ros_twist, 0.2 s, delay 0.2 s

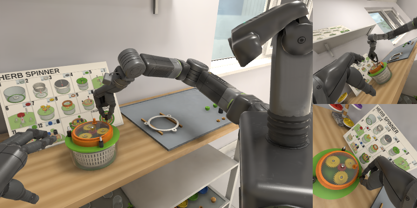R 569 -172 133, 0 0 -100, 100 -8 0, 3, tips 16 33 124, 16 55 126, 6 45 63, -11 43 56, -22 42 51. L 503 158 181, 15 -75 -64, -12 63 -77, 96, tips 15 12 123, 21 -106 124, 4 -106 125, -13 -107 122, -28 -104 102. Base. Camera 182 385 467, 30 -86 -40, -94 -34 2

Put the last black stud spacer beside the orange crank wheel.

right_twist: {linear: {x: 0.001, y: 0.001, z: -0.025}, angular: {x: 0.00, y: 0.00, z: 0.00}}
right_gripper: {position: 0.000}
right_thumb: {thumb_x: 0.000, thumb_y: 0.000, thumb_z: 0.000}
right_index: {index_x: 0.000, index_y: 0.000, index_z: 0.000}
right_middle: {middle_x: 0.000, middle_y: 0.000, middle_z: 0.000}
right_ring: {ring_x: 0.000, ring_y: 0.000, ring_z: 0.000}
right_little: {little_x: 0.000, little_y: 0.000, little_z: 0.000}
left_twist: {linear: {x: 0.000, y: 0.000, z: 0.000}, angular: {x: 0.00, y: 0.00, z: 0.00}}
left_gripper: {position: 0.096}
left_thumb: {thumb_x: 0.000, thumb_y: 0.000, thumb_z: 0.000}
left_index: {index_x: 0.000, index_y: 0.000, index_z: 0.000}
left_middle: {middle_x: 0.000, middle_y: 0.000, middle_z: 0.000}
left_ring: {ring_x: 0.000, ring_y: 0.000, ring_z: 0.000}
left_little: {little_x: 0.000, little_y: 0.000, little_z: 0.000}
cmd_vel: {linear: {x: 0.000, y: 0.000}, angular: {z: 0.00}}
